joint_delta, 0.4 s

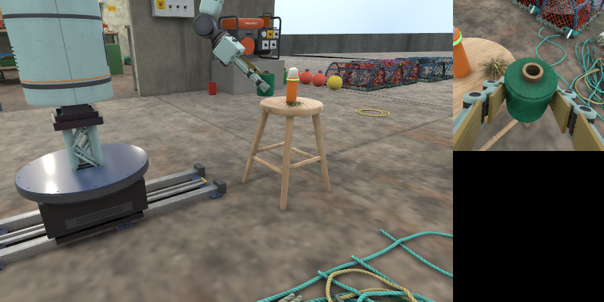R joints 10 69 130 -148 65 13, 694 -285 555, 49 -57 -66, -76 -65 1, 70. Torso joints 21. Camera -73 -1212 740, 49 79 -37, 85 -53 -1

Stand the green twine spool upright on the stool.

R459478451476445453490
